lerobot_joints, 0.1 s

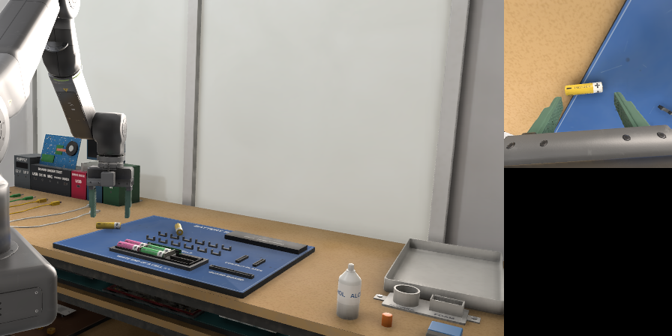R joints -53 60 73 0 47 -5, 460 420 58, 0 0 -100, 84 -54 0, 76. Torso joints 529. Base. Camera -28 -804 368, 61 78 -14, 79 -61 5
{"j1.pos": -52.8, "j2.pos": 60.2, "j3.pos": 73.3, "j4.pos": 0.1, "j5.pos": 46.7, "j6.pos": -4.7, "grip.pos": 69, "t1.pos": 528.9, "forward.pos": 0.0, "left.pos": 0.0, "turn_left.pos": 0.0}

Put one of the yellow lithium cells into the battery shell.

{"j1.pos": -53.3, "j2.pos": 61.5, "j3.pos": 72.0, "j4.pos": 0.5, "j5.pos": 46.4, "j6.pos": -5.6, "grip.pos": 69, "t1.pos": 528.9, "forward.pos": 0.0, "left.pos": 0.0, "turn_left.pos": 0.0}
